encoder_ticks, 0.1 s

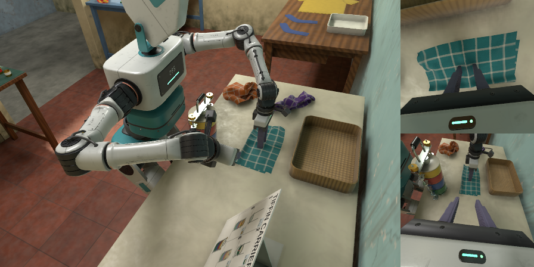R joints 123 69 -113 92 -39 76 -65, 467 -256 228, 8 70 -71, 99 -11 0, 50. L joints 102 11 -115 77 107 -71 57, 515 47 14, 1 0 -100, -6 -100 0, 34. Torso joints 286. Base. Camera 661 -837 855, -33 67 -66, 92 39 -6
3443,2838,758,3095,1607,2914,1307,50,3204,2178,739,2920,3262,1241,2691,34,286,0,0,2048

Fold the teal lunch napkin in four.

3443,2837,758,3095,1607,2914,1307,50,3203,2177,738,2919,3262,1241,2691,34,286,0,0,2048
